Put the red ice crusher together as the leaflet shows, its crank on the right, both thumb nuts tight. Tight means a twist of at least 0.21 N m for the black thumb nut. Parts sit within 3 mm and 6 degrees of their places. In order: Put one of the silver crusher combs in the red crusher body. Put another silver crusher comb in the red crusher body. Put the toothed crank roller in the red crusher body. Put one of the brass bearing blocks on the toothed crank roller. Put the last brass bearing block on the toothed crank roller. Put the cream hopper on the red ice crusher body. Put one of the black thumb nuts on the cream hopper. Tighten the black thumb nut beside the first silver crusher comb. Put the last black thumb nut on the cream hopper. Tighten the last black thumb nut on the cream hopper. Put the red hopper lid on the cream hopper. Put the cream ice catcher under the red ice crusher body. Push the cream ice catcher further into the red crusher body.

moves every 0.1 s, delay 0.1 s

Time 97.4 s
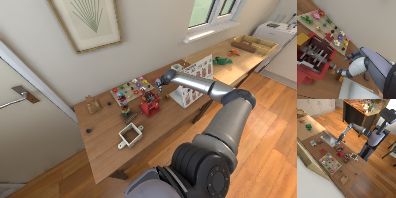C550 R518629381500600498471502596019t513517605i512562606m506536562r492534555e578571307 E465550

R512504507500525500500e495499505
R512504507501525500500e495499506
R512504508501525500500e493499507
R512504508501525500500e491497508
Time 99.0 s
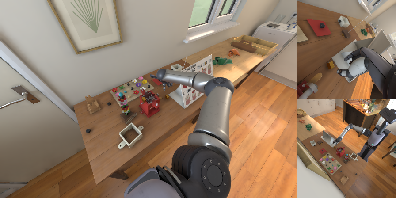C550 R535636392499600499575501566019t513517605i512562606m506536562r492534555e562567319 E465550

R512509507501525499500
R511523507500523499500
R509536506500520499500
R506543504500513500500
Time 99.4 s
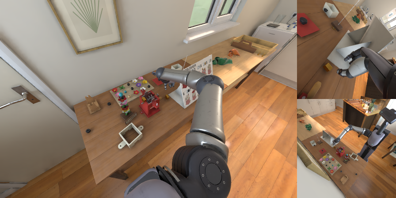C550 R539642395500600500590500543019t513517605i512562606m506536562r492534555e553570323 E465550

R503539501
R501525500
hold
hold
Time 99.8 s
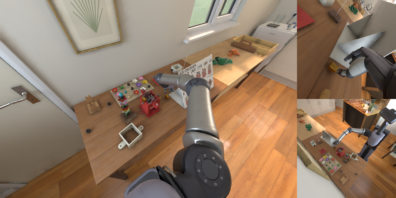C550 R540652395500600500592500538019t513517605i512562606m506536562r492534555e548574325 E465550

hold
R499508499t500499500i500501500
R499517499501500499500t500498500i500502500e494514502
R499524498
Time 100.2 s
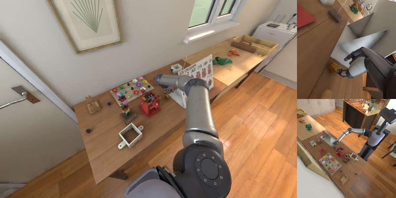C550 R539654395500600500592501538020t513517605i512562606m506536562r492534555e547576325 E465550

R499525498
R499521499
R499516499500500500500
R500509499
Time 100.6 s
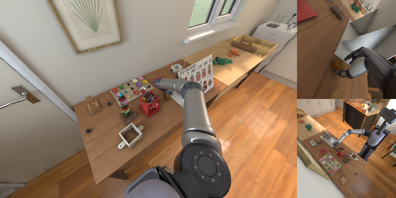C550 R539662395500600500593499538022t513515605i512564606m506537562r492534555e544580325 E465550

hold
hold
hold
Rt500505500i500495500
Rt500506500i500494500
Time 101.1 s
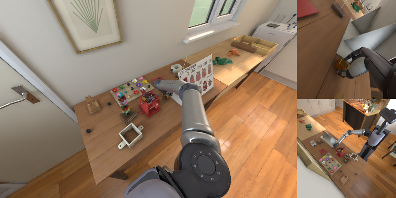C550 R539664395500600500593500538022t513515605i512563606m506537562r492534555e543581325 E465550

Ri500494500
Rt500505500i500493500
Rt500505500i500493500
Rt500505500i501493500
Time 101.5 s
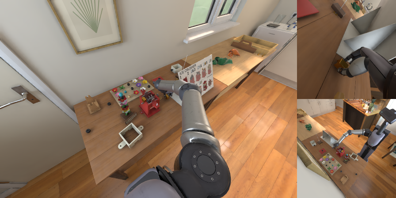C550 R539664395500600500593500538012t513522605i512556606m506537562r492534555e544581325 E465550

Rt500505500i501493500
Rt500501499i501497499
Rt500506498i501492497
Rt501512496i502487495m500500497r500500498
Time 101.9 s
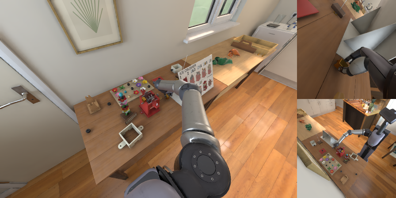C550 R539664395500600500593500538008t513524605i513552606m506537562r492534555e544581325 E465550

R499498499t501516495i502485494
R500491499i502486495r500500497
R500484499m500500497
R500478499r500500498
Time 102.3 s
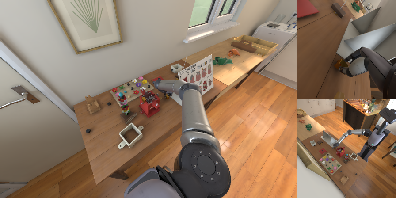C550 R539663395500600500593500538006t513525604i513551605m506537559r492534553e544580325 E465550

R500477499m500500497r500500498
R500482499
Rt502514496m500500497r500500498
hold
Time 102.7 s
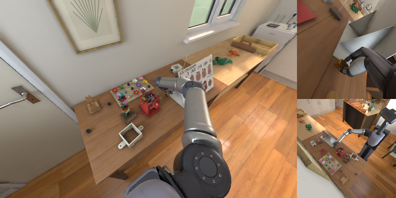C550 R539657395500600500593500538006t512525604i513551605m506537556r492534550e546577325 E465550

Rm500500498r500500498
hold
Rm500501498r500501498
R499493498
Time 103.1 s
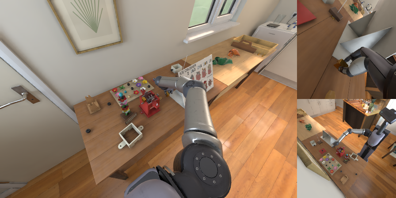C550 R539656395500600500593500538007t513525604i513551605m506537553r492534548e547577325 E465550

R498482498
R495469496
R490456492500498500500r499501499
R481451486500496500500e518477493
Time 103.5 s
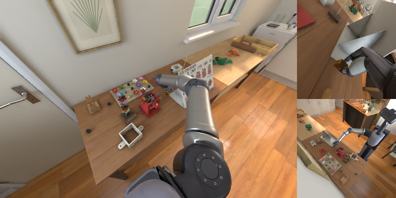C550 R537646394500600500592500539007t513525604i513551605m506538553r491535547e549572324 E465550

R471452479500494500500e517480493
R462458474500492500500
R457464471500491500500
R454468469500491500500
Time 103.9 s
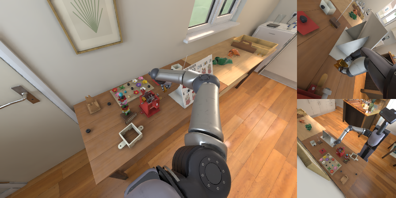C550 R525633386500600501588500547007t513525604i513551605m506538553r491536546e554566322 E465550

R454471469500491500500
R458478472499492500500
R466490477499493500500
R477500484499495500500e494500502
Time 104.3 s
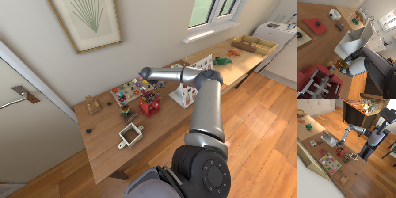C550 R513627378500600500584500555007t513525604i513551605m506538553r491536546e552561322 E465550

hold
hold
hold
hold
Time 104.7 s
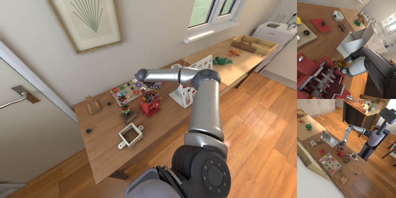C550 R511628376500600500583500556007t513525604i513551605m506538553r491536546e552562322 E465550

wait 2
R499499498
R499501497500499500500
R499502497500498500500
R500504498
R500505499
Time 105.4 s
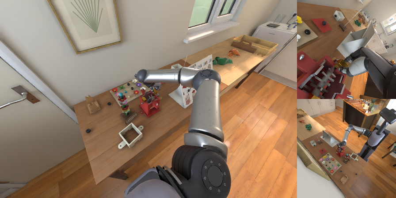C550 R511629376500600500582500557007t513525604i513551605m506538553r491536546e552562322 E465550

R500506499
R499506499
R499506499
R499506499
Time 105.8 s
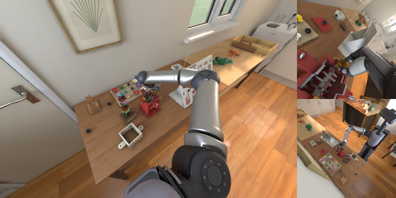C550 R511631376500600500582500557007t513525604i513551605m506538553r491536546e551563323 E465550

R500506499
R500506498
R500506498
hold
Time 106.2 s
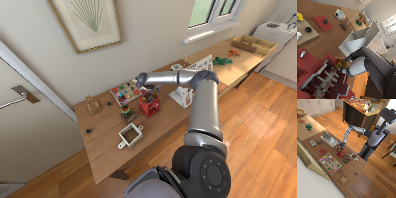C550 R511633376500600500582500557007t513525604i513551605m506538553r491536546e551563323 E465550

hold
R499499499
hold
hold
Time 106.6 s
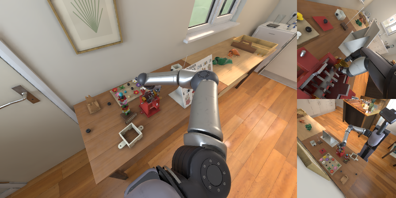C550 R511633376500600500582500557007t513525604i513551605m506538553r491536546e551563323 E465550

hold
R500499499
hold
hold
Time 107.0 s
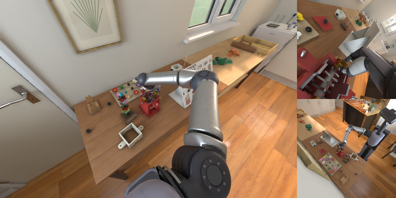C550 R511633376500600500582500557007t513525604i513551605m506538553r491536546e551563323 E465550

R499501499
R499502499
hold
R500502499
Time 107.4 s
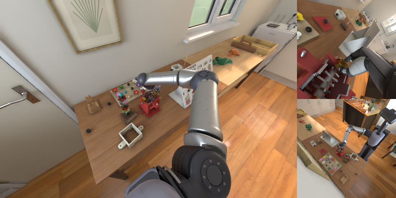C550 R511634376500600500582500557007t513525604i513551605m506538553r491536546e551563323 E465550

hold
hold
hold
R500501499
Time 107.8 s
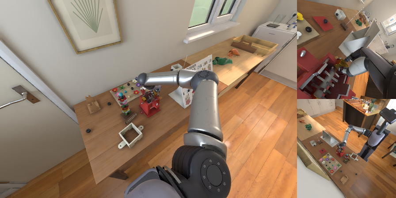C550 R511634376500600500582500557007t513525604i513551605m506538553r491536546e551563323 E465550

R500500500
R501499500
R501500500
R501501500
R500502500
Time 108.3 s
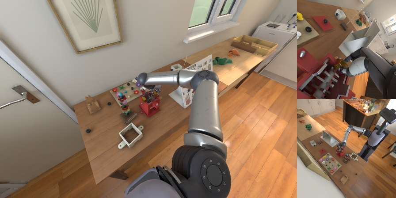C550 R511633376500600500582500557007t513525604i513551605m506538553r491536546e551563323 E465550

R500503499
R499503499
hold
hold
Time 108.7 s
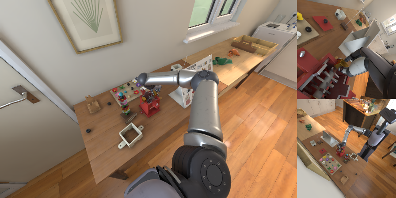C550 R511634377500600500582500557007t513525604i513551605m506538553r491536546e551563323 E465550

hold
R499500499501500499500
R499497499501500498500
R497497498504500494500
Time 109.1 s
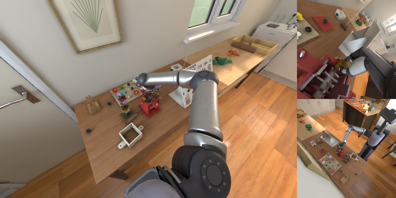C550 R511633376501600501582499557007t513525604i513551605m506538553r491536546e551563323 E465550

R496497497507500489500
R495498497509500488500t502515496i502487496
R496499497507500491500
R498501498
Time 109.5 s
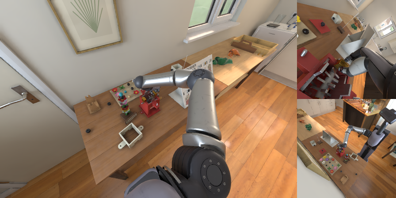C550 R510633376512599508581486557007t513525604i513552606m506538553r491536546e546562324 E465550

R500502499501500499500
R502502500497500504500
R503501501494500508500
R503501501493500509500
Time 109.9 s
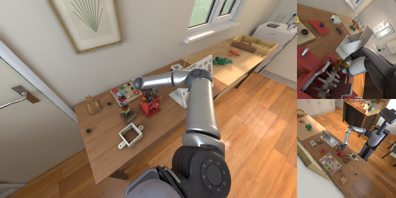C550 R511634376509599507581489557006t513526604i513552606m506538552r491536546e547563324 E465550

hold
R501501500498500503500
hold
hold
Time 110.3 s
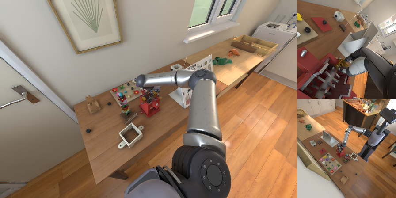C550 R511634376504600503582495557006t513525604i513552606m506538552r491536546e549563324 E465550

R500499500
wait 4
R500499499
hold
hold
hold
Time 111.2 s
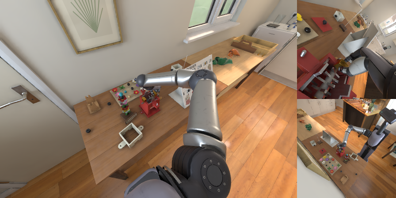C550 R511634376504600502582495557008t513524604i513552606m506538552r491536546e549563323 E465550

Rt501509497i501491497
Rt500502499i500498499
Rt500499500i500501500
Rt500498500i500503500
Rt500497500i499504500
Rt500495500i499507500m500500501r500500501
Rt500493500i500508500m500499504r500499504
Rt500496500
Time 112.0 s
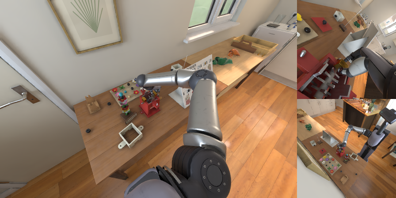C550 R511634376504600502582495557015t513520605i512557606m506538553r491536547e549563323 E465550

R499499499m500498506r501499504
Ri500501500m500499506r501499505
R499497499m499500505
R500489499r500499504
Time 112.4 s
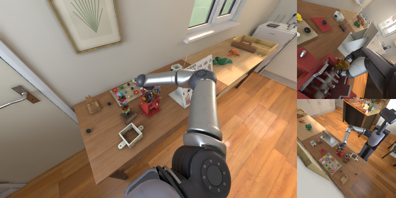C550 R511634376504600502582495557019t513517605i513562606m506536560r492534553e549563323 E465550

R500480498m500501502
R500473498
R500473498m500500501
R500481499
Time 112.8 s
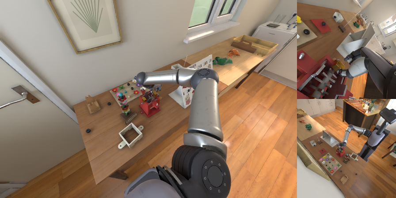C550 R511628376504600503582496557020t513517605i513562606m505537562r492533555e550560322 E465550

hold
hold
hold
R499499499
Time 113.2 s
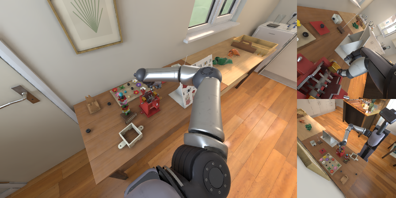C550 R511625376504600502582495557020t513517605i513562606m505536562r492533555e551559322 E465550

Rt500499500i500502500m500500501
Rt500492501i501510501m500500511r500499507
Rt500482501i502517501m499513531r499504527
Rt500476499i502523499m498540540r498530545
Rt500479498i504518498m499551531r498555539
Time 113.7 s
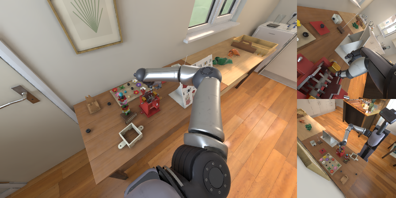C550 R511625376504600502582495557048t513502606i514578607m504546592r491536582e551559322 E465550

Rm500537514r499553521
Ri503504499m500520501r500529503
Rm500509499r500512498
hold
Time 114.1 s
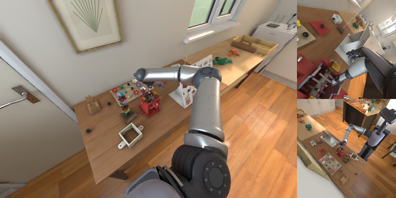C550 R511625376504600502582495557080t513489603i518588605m504586605r490586603e551559322 E465550

hold
R498487495500500501500t500509501i500496501m500495500r500496500
R494477489499499501500t500517501i500488501m500487500r500488500
R485477472498497503500t500516501i500487501
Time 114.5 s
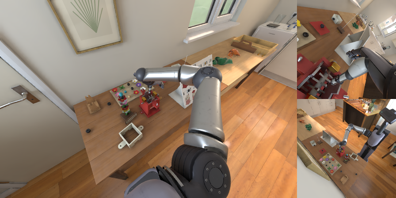C550 R510622375503600502582496558074t513497604i518584606m504584605r490585602e552558321 E465550

R475485456496495505500t500513500i500489500m500488500r500489500e508496496
R468495443495494507500t500513500i500490499m500488500r500489500e507499497
R465501439494493507500t500513500i500489500m500488500r500488500e502499499
R465505437494493507500t500507500i500489500m500488500r500489500e497499501
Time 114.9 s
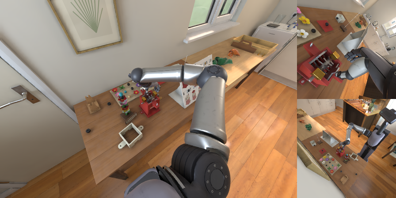C550 R500619357496600497577505563039t513515604i518567605m504567605r490568602e553557321 E465550

R464506436493493507500t500504500i500495500m500495500
R464508436493493507500t500503500i500495500m500495500r500495500
R464512437493493507500t500501500i500498500m499500500r500496500
R467521441493493507500t500506499i500496500m500498500e478503507
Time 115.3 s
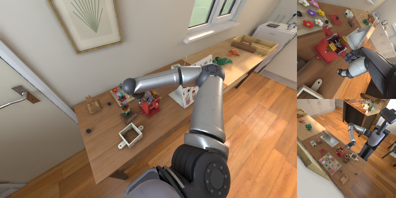C550 R489621339489599490572514568031t513518604i518562605m503562605r490562602e550556322 E465550

R470533446494494506500t500501500i500499500e473508509
R476547457495495505500t500506499i500496499m500497500e471516510
R482556468496496504500t500501500i500498500m500499500e472521510
R489556481t500499500i500499500m500499500e478523509
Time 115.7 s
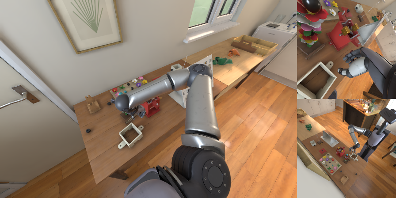C550 R481634324485597484566522571024t513522604i518559605m503560605r490560602e541559325 E465550

R494548490i500501500e484522507
R498531496i500501500
hold
hold
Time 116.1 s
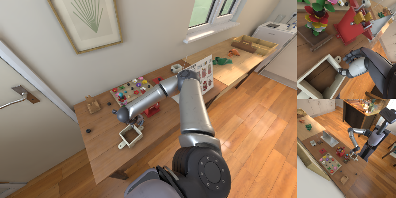C550 R479648321484597482565524572027t513520604i518559605m503560605r490560602e536565327 E465550

hold
hold
R500510499
R500521498499500500500
R500530498
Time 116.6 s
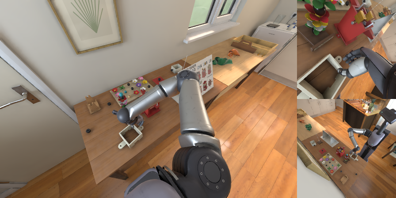C550 R479649321483597482565524572027t513520604i518559605m503560605r490560602e535567327 E465550

R499531498
R499526499
R500520499
R500512499
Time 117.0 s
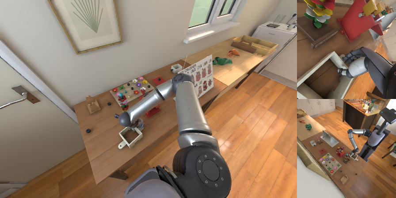C550 R479659321484597481565525571027t513520604i518559605m503560605r490560602e532571327 E465550

hold
hold
hold
hold
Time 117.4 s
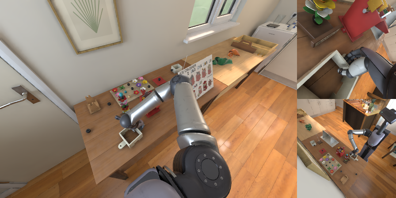C550 R480661321483597481565525572027t513520604i518559605m503560605r490560602e531572327 E465550

hold
Rt500503500i500496500m500496500r500495500
Rt500504500m500495500
Ri500495500r500494500
Rt500503500i500495500m500495500r500494500
Rt500503500i500495500m500495500r500494500
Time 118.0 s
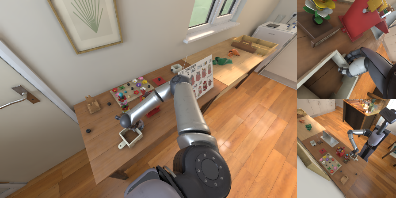C550 R480661321483597481565525572018t513523604i518554605m503555605r490554602e531572327 E465550

Ri500495500m500495500r500494500
Rt500503500i500495500m500495500r500494500
Rt500503500i500495500m500495500r500494500
Rt500503500i500495500m500495500r500494500
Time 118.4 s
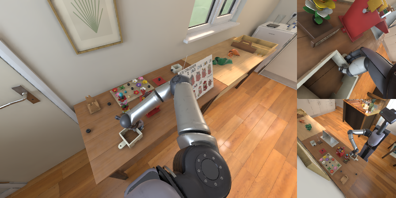C550 R480661321483597481565525572010t513526604i518549606m503549605r490547603e531572327 E465550

Rt500504500i500500499m500495500
Rt500504500i500502500m500495500r500497499
Rt500502500m500496500
Rt500504499i500496500m500499499r500498499
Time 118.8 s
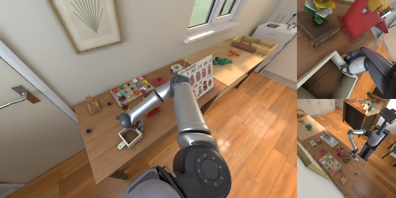C550 R479661321483597481565525572006t513528605i518549605m503545606r490543602e531572327 E465550

Rt501510497i499491498m500498498
R499498499t501515495i499489497m500496497
R500492499t501514495r500498499
R500485499t501515495i500492497m501494498
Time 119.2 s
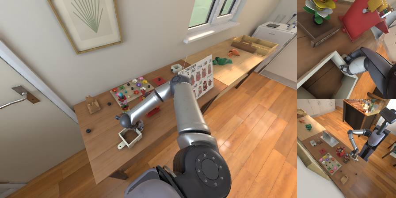C550 R480660321483597481565525572002t513530604i517545605m503545605r489543602e532571327 E465550

R500479499e509491499
R499478499i500491497e509491499
R499483499m500495497e507495499
R499489499
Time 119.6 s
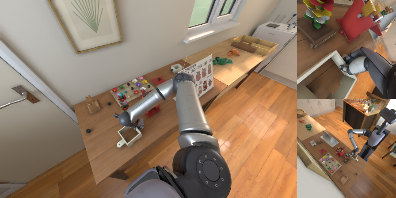C550 R480654321483597482565525572002t514530604i518545606m504544606r489542602e534568327 E465550

hold
hold
hold
R500486499
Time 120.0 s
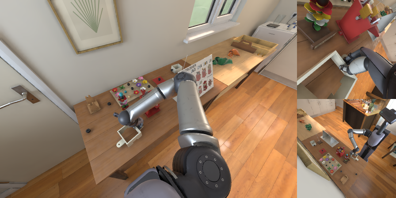C550 R479653321484597482565525572002t514530605i518545606m504544605r489542602e534568327 E465550

R500471500
R500452501500499500500
R500440503500497500500e521474493
R502433509500493500500e526473490
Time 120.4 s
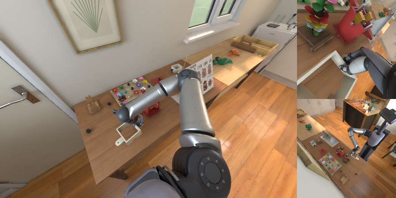C550 R480638322484597482564524573002t514530605i518545606m504544605r489542602e538562326 E465550

R503432515499488500500e530477489
R505440523499483500500e531482488
R506451528499479500500e530490489
R507466532499477500500
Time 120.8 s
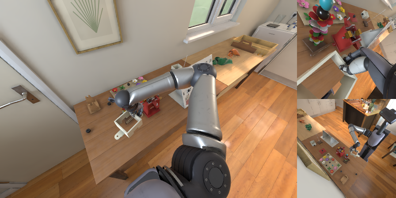C550 R481619330488597478549525583002t514530605i518545606m504544605r489542602e548555322 E465550

R507478534500476501500t500515494i498491496r500500501
R507488535500475501500
R507495535500475501500
R507497535499475500500m500496498r501498499
